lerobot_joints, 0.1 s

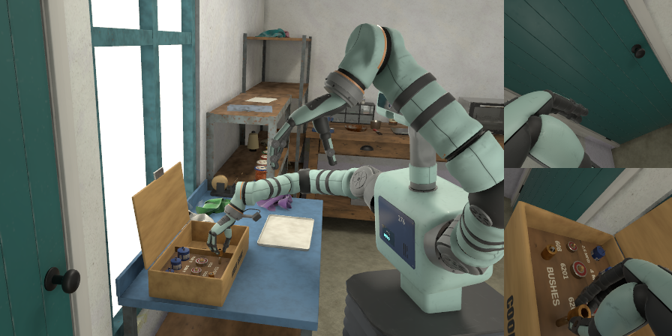R joints 37 73 -28 108 83 -69 40, 528 -321 100, 0 0 -100, 95 30 0, 11, tips 12 26 104, 18 49 105, 3 50 105. L joints 141 80 -78 81 145 -126 78, 465 290 568, 0 0 -100, -100 0 0, 81, tips 13 10 103, 18 -89 104, 3 -90 105. Torso joints 221. Base. Camera 684 955 758, -19 -94 -28, -98 19 3
{"right_j1.pos": 37.1, "right_j2.pos": 72.7, "right_j3.pos": -27.6, "right_j4.pos": 107.8, "right_j5.pos": 83.2, "right_j6.pos": -69.2, "right_j7.pos": 40.4, "right_grip.pos": 13, "right_thumb_x.pos": 11.7, "right_thumb_y.pos": 25.9, "right_thumb_z.pos": 103.6, "right_index_x.pos": 17.7, "right_index_y.pos": 48.6, "right_index_z.pos": 105.2, "right_middle_x.pos": 3.2, "right_middle_y.pos": 49.6, "right_middle_z.pos": 105.0, "left_j1.pos": 140.8, "left_j2.pos": 79.5, "left_j3.pos": -78.4, "left_j4.pos": 80.6, "left_j5.pos": 145.2, "left_j6.pos": -125.8, "left_j7.pos": 77.9, "left_grip.pos": 100, "left_thumb_x.pos": 12.7, "left_thumb_y.pos": 10.3, "left_thumb_z.pos": 103.3, "left_index_x.pos": 17.8, "left_index_y.pos": -89.0, "left_index_z.pos": 104.3, "left_middle_x.pos": 3.5, "left_middle_y.pos": -89.5, "left_middle_z.pos": 105.3, "t1.pos": 220.8, "forward.pos": 0.0, "left.pos": 0.0, "turn_left.pos": 0.0}

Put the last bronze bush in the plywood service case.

{"right_j1.pos": 36.9, "right_j2.pos": 72.5, "right_j3.pos": -27.7, "right_j4.pos": 107.7, "right_j5.pos": 82.8, "right_j6.pos": -68.9, "right_j7.pos": 40.3, "right_grip.pos": 0, "right_thumb_x.pos": 12.6, "right_thumb_y.pos": 36.9, "right_thumb_z.pos": 100.2, "right_index_x.pos": 17.0, "right_index_y.pos": 40.9, "right_index_z.pos": 102.3, "right_middle_x.pos": 3.5, "right_middle_y.pos": 45.7, "right_middle_z.pos": 103.3, "left_j1.pos": 140.8, "left_j2.pos": 79.5, "left_j3.pos": -78.4, "left_j4.pos": 80.6, "left_j5.pos": 145.2, "left_j6.pos": -125.8, "left_j7.pos": 77.9, "left_grip.pos": 100, "left_thumb_x.pos": 12.7, "left_thumb_y.pos": 10.3, "left_thumb_z.pos": 103.3, "left_index_x.pos": 17.8, "left_index_y.pos": -89.0, "left_index_z.pos": 104.3, "left_middle_x.pos": 3.5, "left_middle_y.pos": -89.5, "left_middle_z.pos": 105.3, "t1.pos": 220.8, "forward.pos": 0.0, "left.pos": 0.0, "turn_left.pos": 0.0}
